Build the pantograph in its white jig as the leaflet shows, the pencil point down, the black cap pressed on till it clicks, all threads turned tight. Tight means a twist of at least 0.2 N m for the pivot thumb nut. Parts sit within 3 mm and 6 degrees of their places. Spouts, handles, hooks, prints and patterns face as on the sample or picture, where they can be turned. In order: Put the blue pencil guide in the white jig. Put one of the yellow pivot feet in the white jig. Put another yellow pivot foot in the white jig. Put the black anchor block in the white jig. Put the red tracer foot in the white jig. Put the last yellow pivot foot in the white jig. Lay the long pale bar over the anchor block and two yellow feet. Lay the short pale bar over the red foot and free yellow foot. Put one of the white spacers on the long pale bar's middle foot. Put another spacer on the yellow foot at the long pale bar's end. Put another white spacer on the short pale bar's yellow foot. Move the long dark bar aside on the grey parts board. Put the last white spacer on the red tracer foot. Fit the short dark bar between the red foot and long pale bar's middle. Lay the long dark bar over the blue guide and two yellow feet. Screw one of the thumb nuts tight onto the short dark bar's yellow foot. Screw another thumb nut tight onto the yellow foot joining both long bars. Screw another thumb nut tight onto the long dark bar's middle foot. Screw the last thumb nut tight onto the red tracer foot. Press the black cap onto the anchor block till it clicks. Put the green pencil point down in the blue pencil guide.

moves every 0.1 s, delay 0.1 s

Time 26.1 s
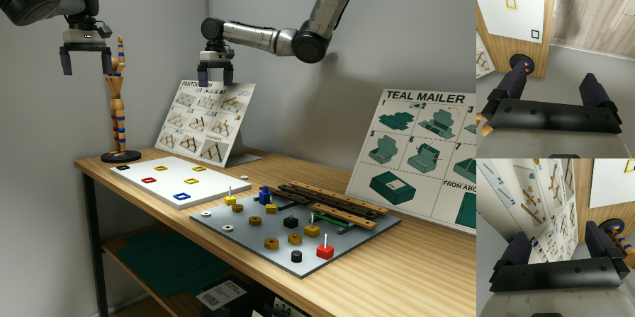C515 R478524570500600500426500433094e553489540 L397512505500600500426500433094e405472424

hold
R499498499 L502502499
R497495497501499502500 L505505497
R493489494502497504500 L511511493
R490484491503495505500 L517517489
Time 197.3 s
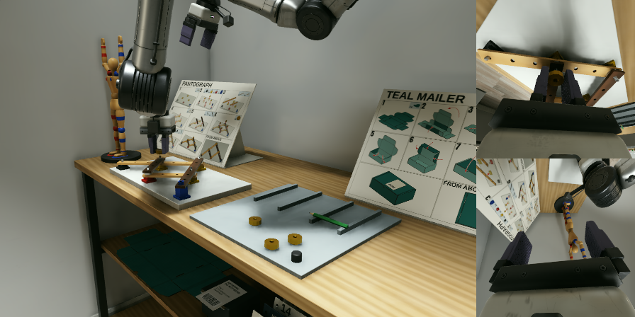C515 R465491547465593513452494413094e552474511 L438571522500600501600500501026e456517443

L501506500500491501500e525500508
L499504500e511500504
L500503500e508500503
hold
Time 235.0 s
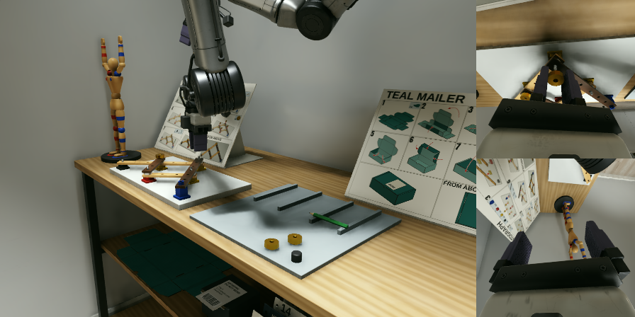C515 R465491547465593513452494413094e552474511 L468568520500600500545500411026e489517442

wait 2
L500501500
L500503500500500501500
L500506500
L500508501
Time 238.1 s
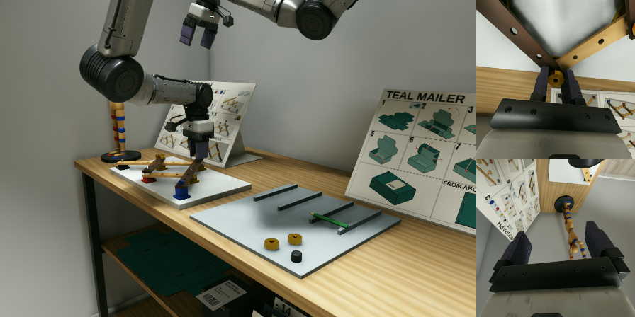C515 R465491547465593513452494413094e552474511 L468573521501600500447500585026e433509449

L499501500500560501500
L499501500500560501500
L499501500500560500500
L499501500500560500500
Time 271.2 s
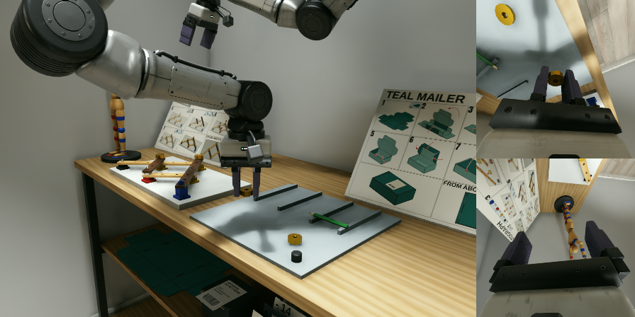C515 R465491547465593513452494413094e552474511 L502567425500600500400500496026e442493376

L470497560500455501500e519513508
L470498560501456500500e523517512
L469498560501456500500e529520516
L470498559500455500500e533524522
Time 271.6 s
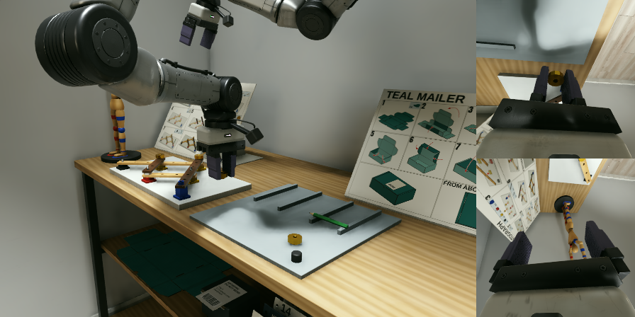C515 R465491547465593513452494413094e552474511 L488566451500600500424500435026e450499379

L470497559500455501500e535525530
L470498559500456501500
L473500555500460501500
L476502548500465501500
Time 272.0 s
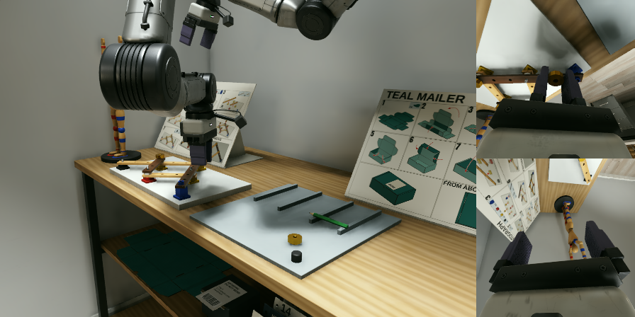C515 R465491547465593513452494413094e552474511 L474565476500600499481500402026e465509392

L481504537500473501500
L486506527501480500500
L493506515501489500500
L498505506500495501500
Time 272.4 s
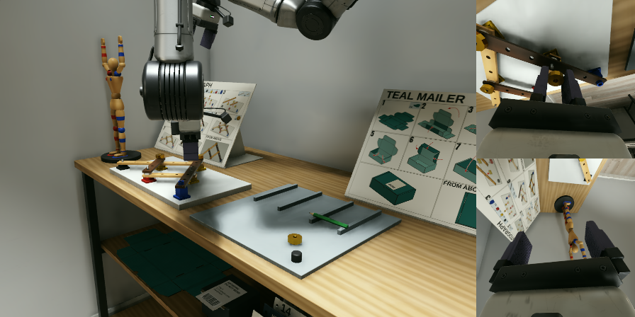C515 R465491547465593513452494413094e552474511 L466567490501600500519500402026e474515408

L499503502
hold
hold
hold
hold
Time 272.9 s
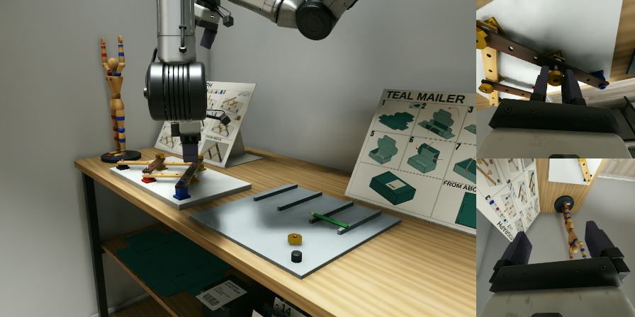C515 R465491547465593513452494413094e552474511 L466568491500600500521500402026e475516410

L500501499500492500500e505500500
L500503499500483500500
L500506499500479499500
L500507500500479499500
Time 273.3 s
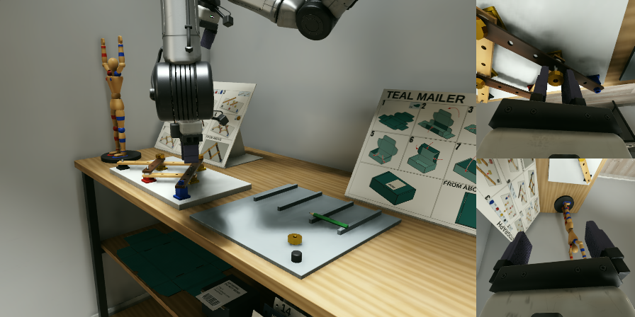C515 R465491547465593513452494413094e552474511 L466569491500600500536500407026e478516410

L500507500500479500500
L500507500500480501500
L501507500500488500500
L500506500500496500500
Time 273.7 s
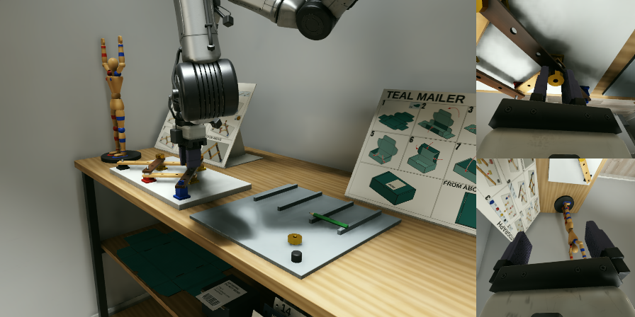C515 R465491547465593513452494413094e552474511 L466572490500600500562500422026e487515412

L499504500
L500502500
hold
hold
L500502500500520500500e477502495
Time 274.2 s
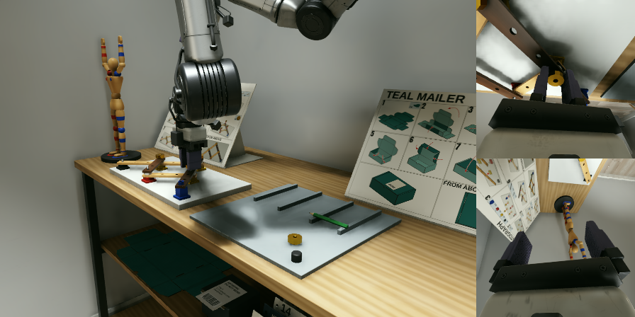C515 R465491547465593513452494413094e552474511 L466573491501600500563499422026e488515413

L500501500500541500500
L499501499500553500500
L499501500500558500500e443499497
L500501500500560500500
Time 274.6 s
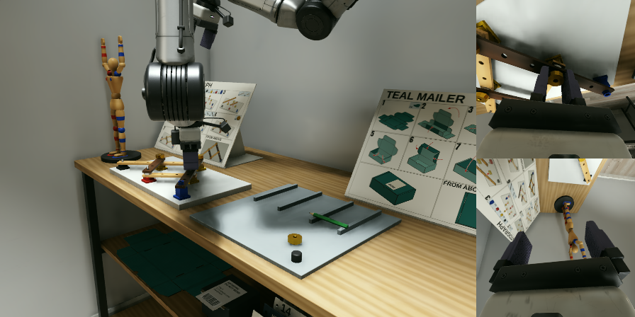C515 R465491547465593513452494413094e552474511 L466573491500600500509500400026e474516410

L499501499500561499500
L500501499500561499500
L500501499500561500500e445488517
L500501499500561500500
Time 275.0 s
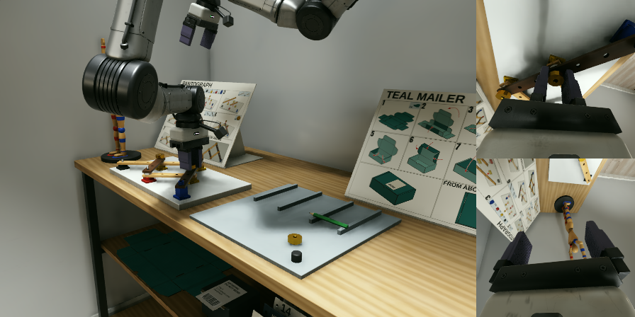C515 R465491547465593513452494413094e552474511 L466573491500600500428500430026e450514412

L499501499499560500500
L499501499499560500500
L499501499500561501500
L499501499500561501500
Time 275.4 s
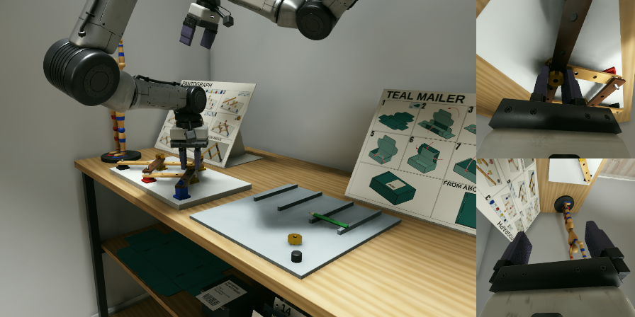C515 R465491547465593513452494413094e552474511 L466573491500600500401500512026e430508420

L499501499499560500500
L499501499499560500500
L499501499500561501500
L499501499500561501500
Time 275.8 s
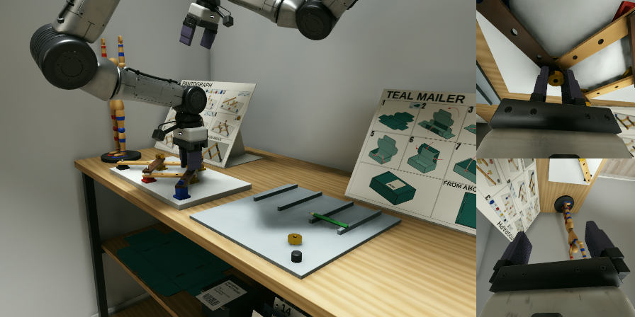C515 R465491547465593513452494413094e552474511 L466573491500600500446500584026e416501432

L499501499500561500500
L499501499500560500500
L499501499500560500500
L499501499500560500500
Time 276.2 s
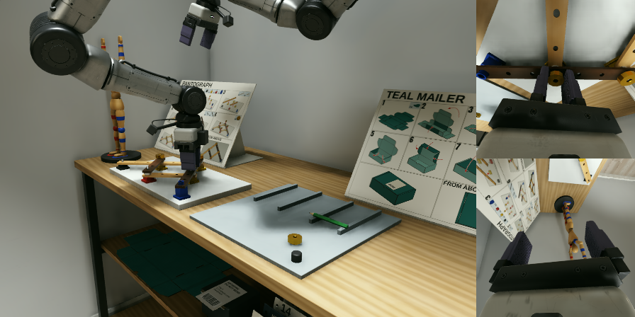C515 R465491547465593513452494413094e552474511 L466574491500600501532499595026e409494442

L499501499500561500500
L499501499500560501500
L500501499500560501500
L500501499500560500500
